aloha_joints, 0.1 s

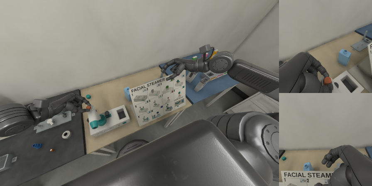R joints 108 108 -108 132 97 -38 45, 343 -304 346, 12 70 -71, 98 -17 0, 44, tips 15 17 125, 24 76 126, 7 76 125, -10 40 66, -21 39 59. L joints 105 69 -120 134 64 -28 73, 351 125 278, -16 -54 -82, -97 26 2, 6, tips 15 -32 124, 16 -60 125, 7 -45 62, -10 -42 56, -22 -42 51. Torso joints 370. Base. Head -23 54. Camera 58 -29 692, 54 -23 -81, -39 -92 0
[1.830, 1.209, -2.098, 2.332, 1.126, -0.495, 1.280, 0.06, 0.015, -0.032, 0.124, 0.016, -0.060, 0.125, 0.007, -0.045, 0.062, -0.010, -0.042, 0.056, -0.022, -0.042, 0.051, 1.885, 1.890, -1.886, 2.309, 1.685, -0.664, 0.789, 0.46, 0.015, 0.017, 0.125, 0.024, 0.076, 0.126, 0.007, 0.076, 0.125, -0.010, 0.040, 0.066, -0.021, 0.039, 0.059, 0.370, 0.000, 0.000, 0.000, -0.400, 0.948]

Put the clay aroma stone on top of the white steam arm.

[1.835, 1.211, -2.104, 2.328, 1.147, -0.489, 1.252, 0.06, 0.015, -0.031, 0.123, 0.016, -0.060, 0.125, 0.007, -0.045, 0.062, -0.011, -0.042, 0.057, -0.021, -0.041, 0.051, 1.885, 1.890, -1.886, 2.309, 1.684, -0.664, 0.790, 0.46, 0.015, 0.017, 0.125, 0.024, 0.077, 0.126, 0.006, 0.077, 0.125, -0.010, 0.040, 0.066, -0.021, 0.039, 0.059, 0.370, 0.000, 0.000, 0.000, -0.400, 0.947]
